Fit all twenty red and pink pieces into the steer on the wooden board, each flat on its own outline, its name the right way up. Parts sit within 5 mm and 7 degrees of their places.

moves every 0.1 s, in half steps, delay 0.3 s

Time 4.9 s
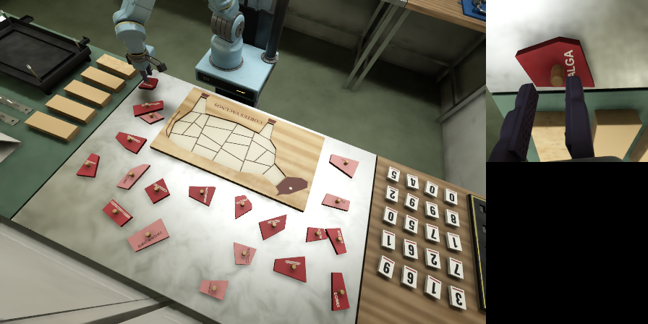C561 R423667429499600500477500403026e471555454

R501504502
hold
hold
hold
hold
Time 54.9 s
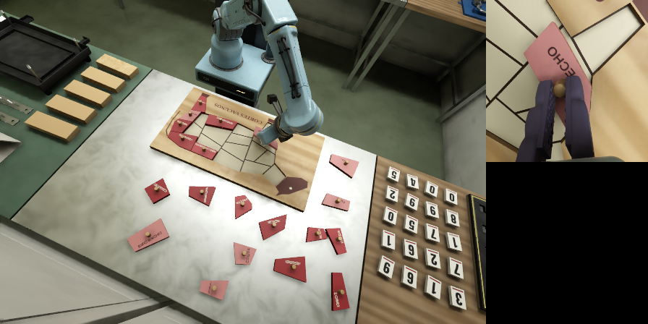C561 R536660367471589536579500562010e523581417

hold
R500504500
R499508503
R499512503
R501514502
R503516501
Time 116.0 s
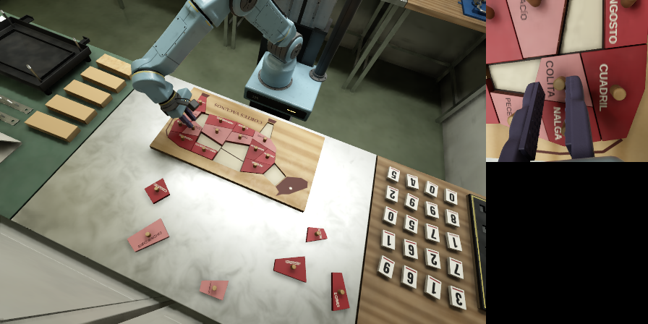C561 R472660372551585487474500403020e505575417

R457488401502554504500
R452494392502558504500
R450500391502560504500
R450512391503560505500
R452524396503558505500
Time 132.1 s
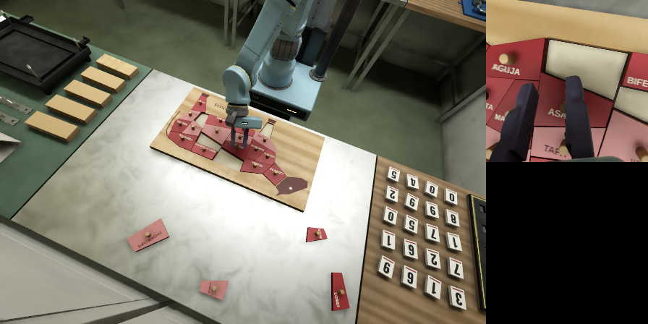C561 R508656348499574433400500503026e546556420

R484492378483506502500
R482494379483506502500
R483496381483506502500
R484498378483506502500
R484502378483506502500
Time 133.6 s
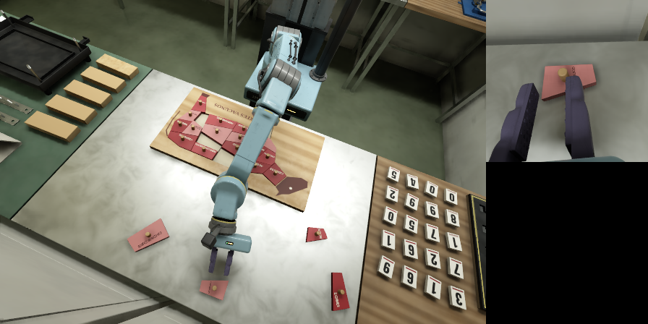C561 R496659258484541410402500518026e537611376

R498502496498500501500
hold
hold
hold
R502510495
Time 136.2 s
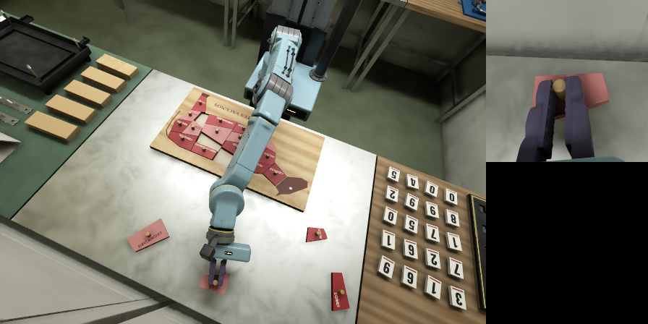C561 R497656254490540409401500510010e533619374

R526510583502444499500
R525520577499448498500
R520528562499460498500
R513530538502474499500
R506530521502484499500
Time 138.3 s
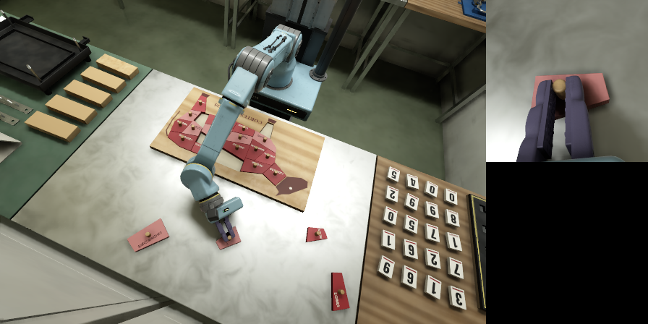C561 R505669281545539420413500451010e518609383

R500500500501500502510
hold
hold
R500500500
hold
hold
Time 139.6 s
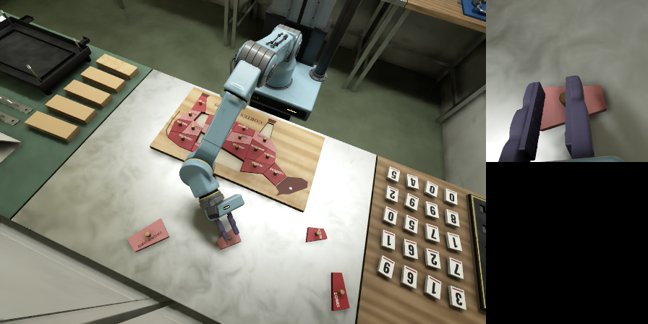C561 R506661280545540420413500451020e519604384

R609484454506516504500
R615490453506516504500e592490483
R613494454506516504500
R615500453506516504500
R617506452507516501500
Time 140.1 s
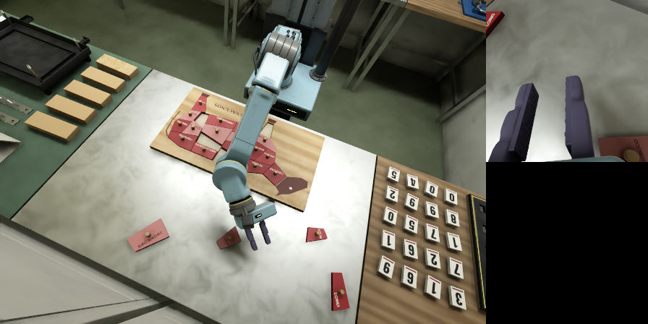C561 R527653271536543417408500460026e535597382

R607512455507516501500
R602518458505514502500
R593524462504512503500
R581528466504512503500
R564530472503510501500
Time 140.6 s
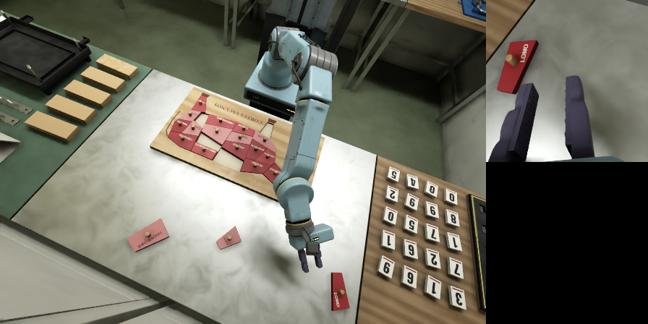C561 R558654259523550416403501474026e559601377

R541532484503506501500
R518522491
R509510496
hold
hold
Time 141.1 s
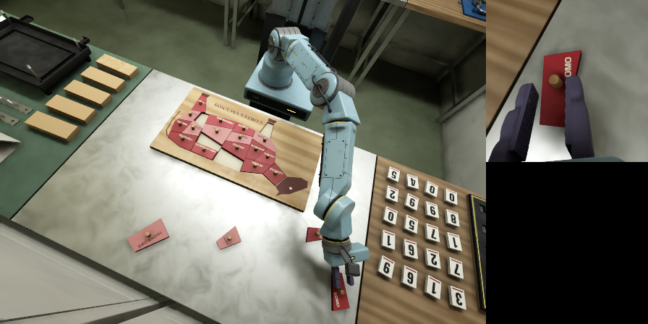C561 R577661251514553416401500483026e577617373

R502512495
R507522487
R507528483
R504524487
R503520492
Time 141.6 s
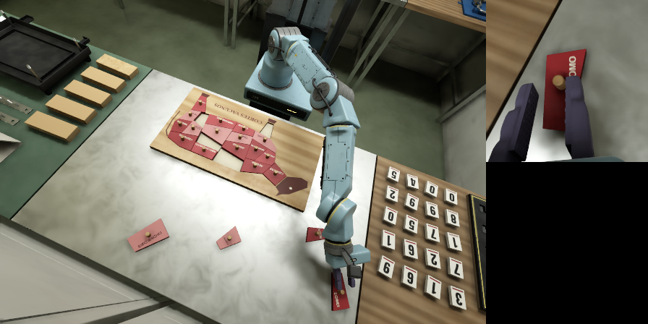C561 R579663250514553416401500484026e577620372

R504512498499500498474
hold
R500500500
hold
hold
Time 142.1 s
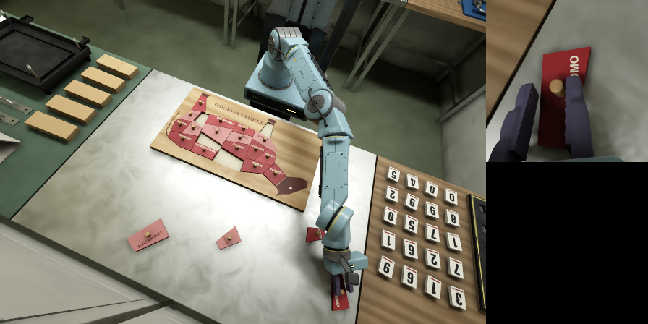C561 R580669247514553416401500484026e576630370

hold
hold
hold
R500478500
R503454501
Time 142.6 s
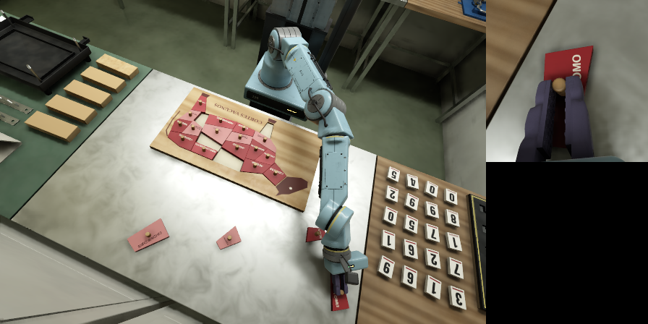C561 R580669247514553416401500484010e576629370

R509442504498496501500
R513448509500488500500
R522460521500476500500
R534472532500466500500
R545484545502458499500
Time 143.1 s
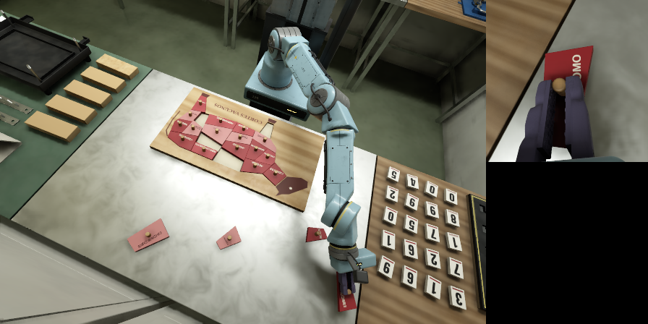C561 R582660248516552416402500481010e577625371

R548492554503452501500e483448515
R546496564500448500500e480452514
R549496579500442500500
R543494595502438499500
R538494606502436499500
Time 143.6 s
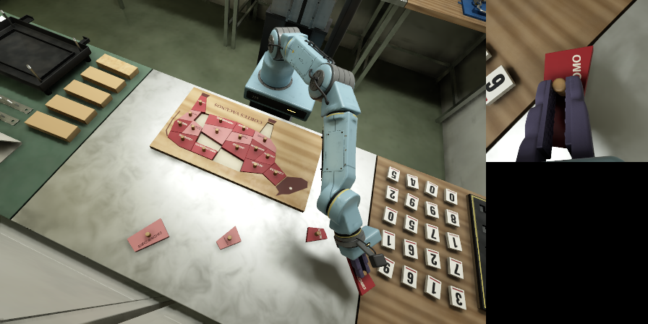C561 R592654259545553428415499447010e573610375

R527496612502434499500
R518496616502434499500
R507496620503436501500
R497496623503436501500
R485498626503434501500
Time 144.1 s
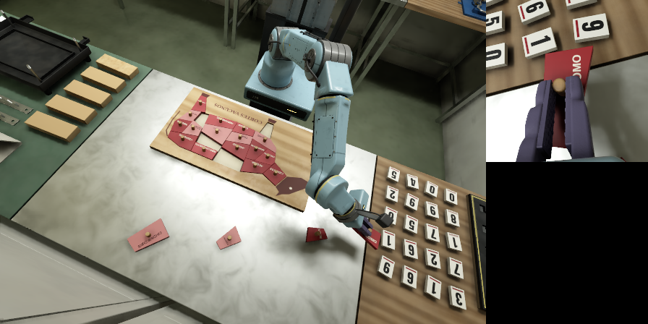C561 R602653287577552464459499409010e565596380

R474500625503434501500
R462498624502436499500
R448498624502434499500
R438500621501434502500
R430502614501436502500
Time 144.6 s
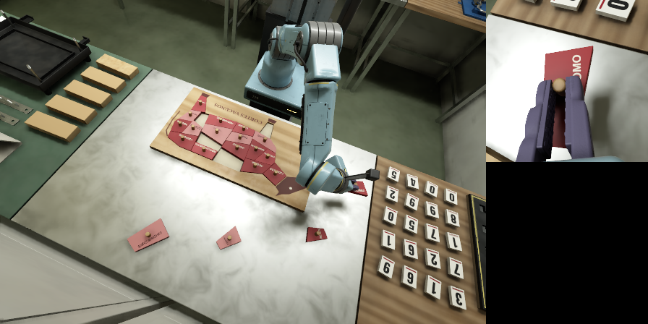C561 R599652321584553514517499401010e556587385

R418500608503434501500
R407502600503434501500
R401502592501434502500
R396502583501436502500
R391504573501436502500
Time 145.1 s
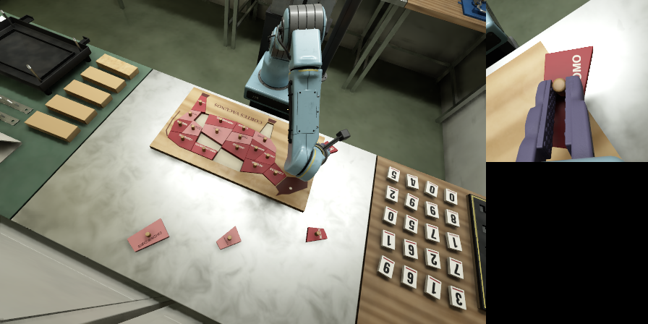C561 R580651352561553559570499429010e545582390

R384504563501436502500
R381504553501436502500
R382504541499436503500
R380506529499434503500
R379506518502434504500
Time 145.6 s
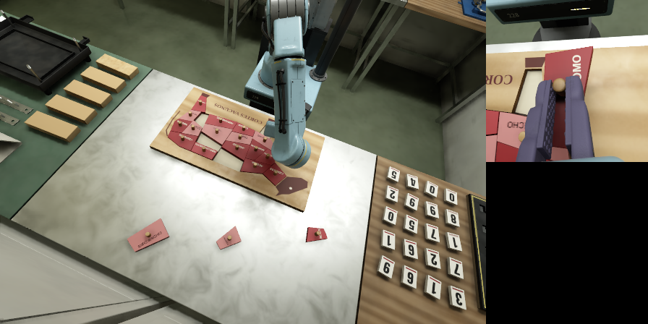C561 R551652373517553583598499481010e535578395

R381506508502436504500
R386506497499436503500
R390506486498434501500
R396506476498436501500
R405506467498436501500
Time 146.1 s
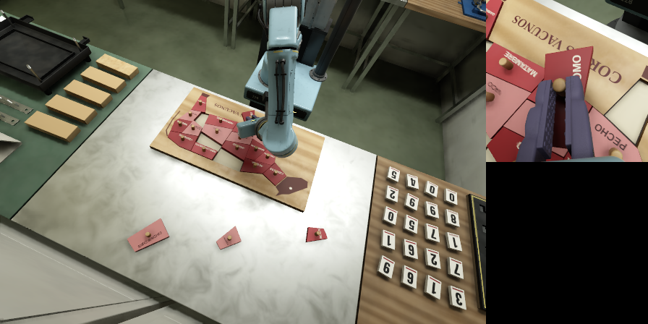C561 R519653379467553578592499540010e532574400

R412508459498436501500
R425506457498440501500
R443506462498450501500
R461510468498460501500e481498512
R475518477498474501500
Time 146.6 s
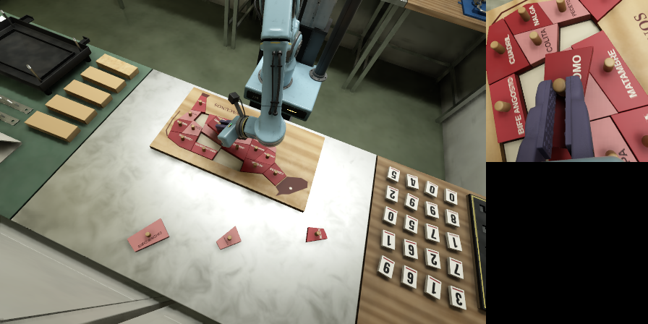C561 R494655371429553546553499585010e530571405

R485526488498486501500
R495530494498494501500
R499526498
R500514500
hold
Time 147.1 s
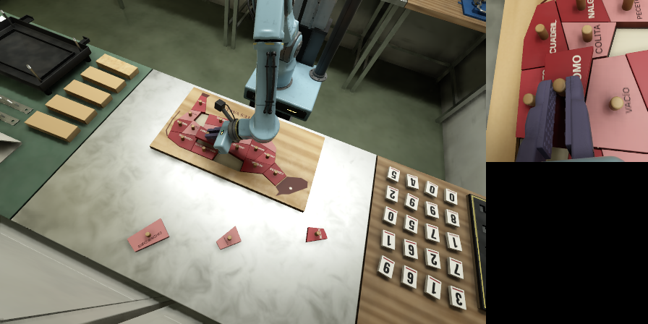C561 R486659364419553524529500596010e526571406

hold
R500502500
R500506500
R500512500
R501514502
R499514503
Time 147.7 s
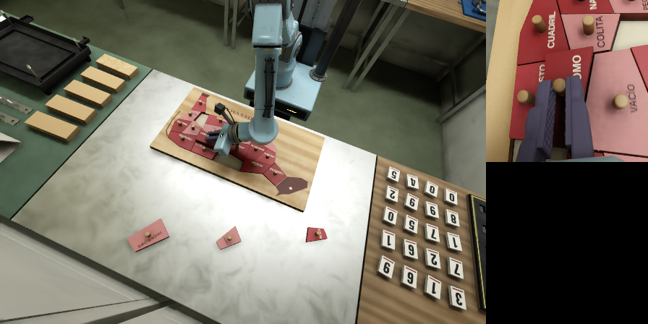C561 R486662364419553524528500596010e525573404

R499512503500498500500
R498510501
R500506500
hold
R500502500
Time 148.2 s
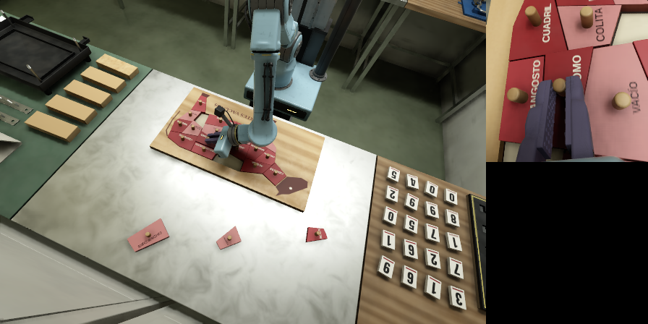C561 R486666365418553523528500596010e524575403

hold
hold
R500502500500500500510
hold
hold
hold
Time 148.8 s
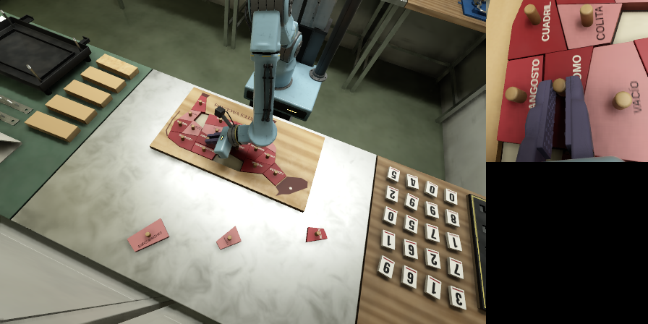C561 R486666365418552523528500596010e524575402

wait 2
R501476502
R501454502
R503450492499498498500
R505462475500492496505
R511472450498484492500e500492509
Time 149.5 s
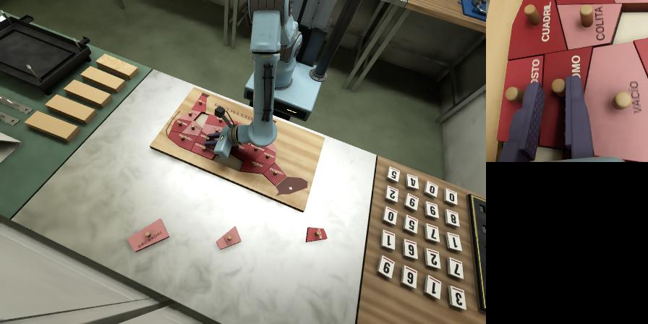C561 R486665365418553523528500596020e525574403

R517482427498478487500
R523488399498470483500
R531488379497462481500
R533490374499460480500
R532496372501460479500e485538470
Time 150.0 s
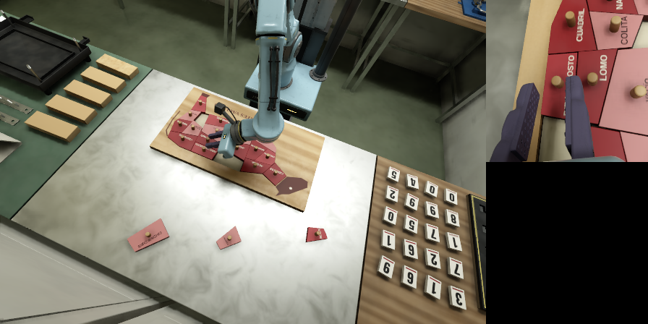C561 R488655355420558514517500599025e526570407

R532500372501460479500e481548462
R533506374503460479500e485556456
R535512373505458479500e492568448
R534522376506460481500e497582441
R528528392505466484500e504586442
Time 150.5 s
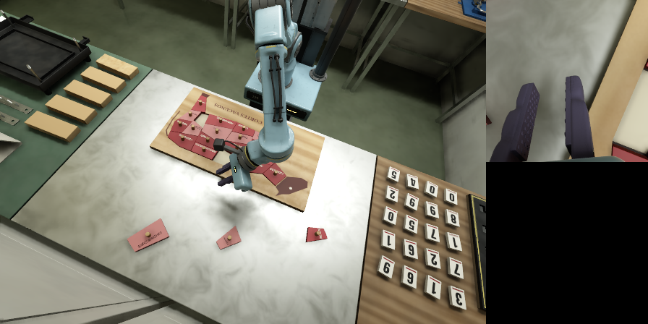C561 R497653320432572487481499598025e524579399

R523532412504472487500e511582450
R515534441503480492500e511566463
R510530466502488495500e506546477
R505518484501494497500
R501508493
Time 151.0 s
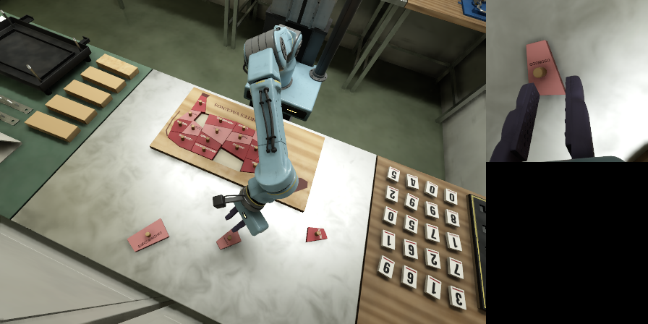C561 R505659290452583472449500586025e525600384

hold
hold
hold
R497510499
R495522498500498500500
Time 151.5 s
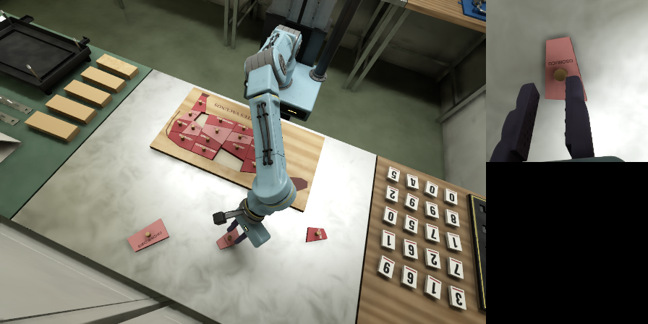C561 R506663285456585471445500583025e526607380

R491528496
R492526493
R497520495
R503512496500500500475
hold
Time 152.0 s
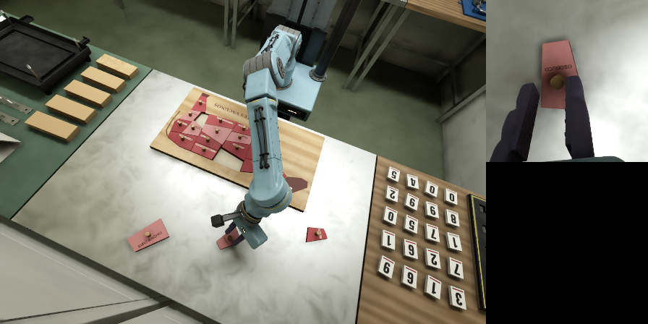C561 R505667284456585470444500583025e525609380

hold
hold
hold
hold
R500500500
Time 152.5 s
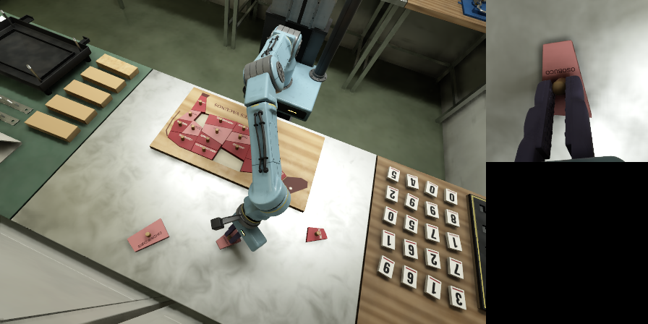C561 R505670284456585470444500583010e526611379

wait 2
R500478500
R501454502500502500500
R503442510500508500500
R506446521500516500500
R511456544500532500500
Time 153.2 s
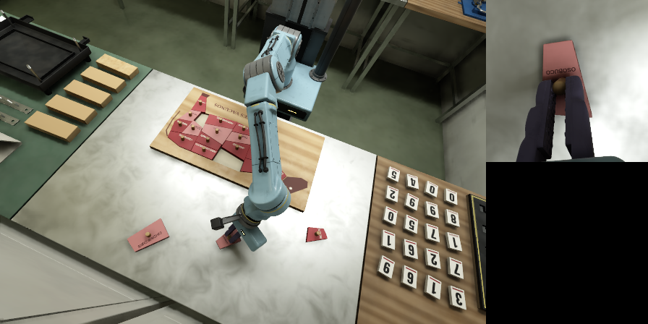C561 R505668283456585470444500583010e526611379

R520466566502548499500
R527478589502566499500e517446521
R534486608502580499500e518448522
R537490618503586501500e521450523
R541492618503586501500e519456524
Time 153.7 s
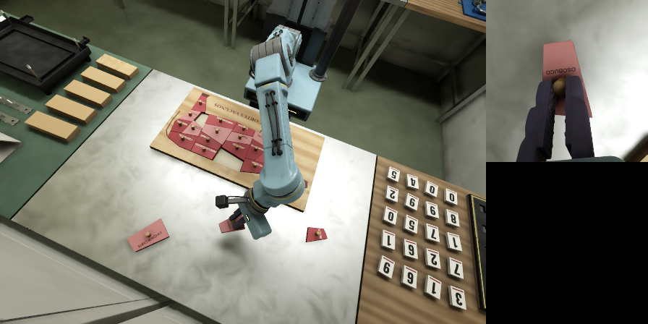C561 R508655293451585481465501594010e530599383

R541494618502588499500e511458526
R542496615502588499500e500462527
R542500615502588499500e489464532
R545502616504586498500e481464539
R547504615504586498500e473462545
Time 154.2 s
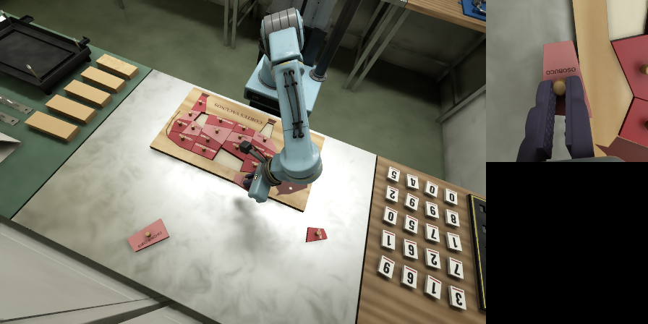C561 R518652324452585521541501591010e534585390

R547506611502586499500
R547510611502588499500
R547512606501584497500
R542510593502574499500
R535510574502560499500
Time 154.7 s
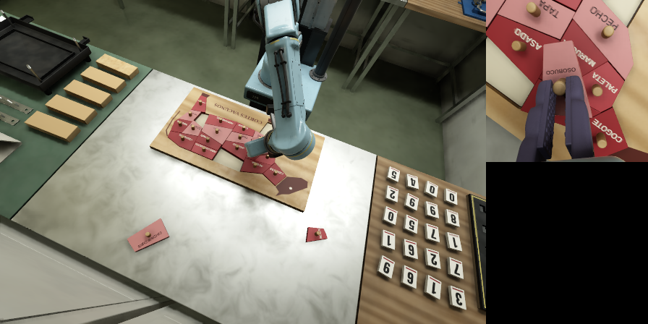C561 R530653355483585550595501532010e528574402

R525518550500544500500
R513524529499526498500
R506528513499512498500
R502528504
R500520500
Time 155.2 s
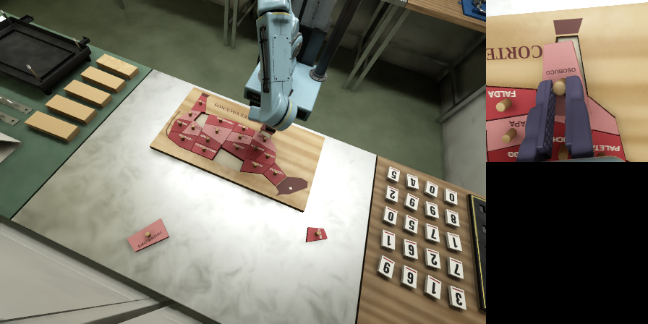C561 R540657378515585551596501471010e525564416

hold
hold
hold
R499506498
R499512498
